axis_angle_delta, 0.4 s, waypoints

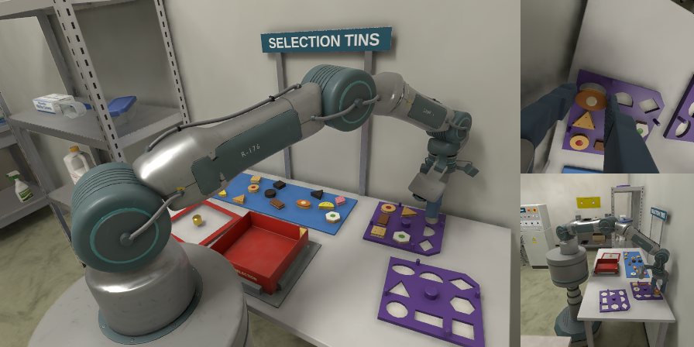R 583 -481 47, -8 1 -100, -98 16 8, 49. Base. Camera -234 -356 611, 80 37 -48, 36 -93 -11

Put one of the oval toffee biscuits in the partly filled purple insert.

position: 0.0 -0.3 -1.7; rotation: 0.13 -0.08 0.99 0.9; gripper: 4.5
base: 0.0 0.0 0.0
